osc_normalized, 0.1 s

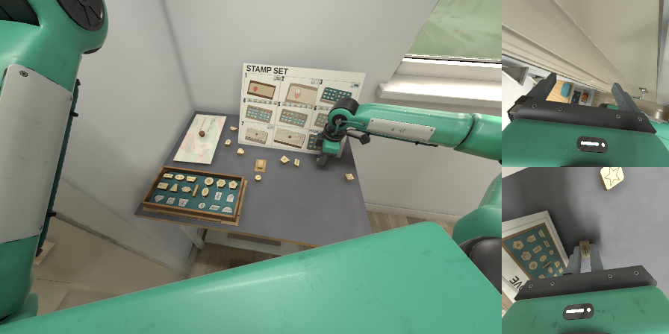R 503 -374 22, 0 0 -100, -89 46 0, 17. L 237 295 767, -38 76 -52, 68 -15 -72, 110. Base. Head -12 52. Camera 128 -18 546, 60 -13 -79, -21 -98 0

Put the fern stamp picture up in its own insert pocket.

[-0.006, 0.030, 0.034, 0.000, 0.001, 0.035, 0.80, 0.000, 0.000, 0.000, 0.000, 0.000, 0.000, -1.00, 0.000, 0.000, 0.000, 0.000, 0.000]
